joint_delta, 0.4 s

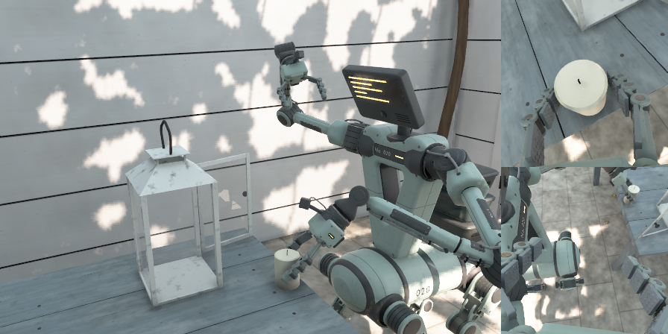R joints 109 75 -47 113 -32 96 -1, 305 -199 1103, 8 73 -68, 95 -27 -17, 116. L joints 51 58 -41 120 -126 72 33, 625 218 795, 70 -22 -68, -30 -95 0, 70. Torso joints 193. Camera 1077 1033 1340, -40 -87 -30, -91 42 -3

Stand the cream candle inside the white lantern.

L500500500500500500500478
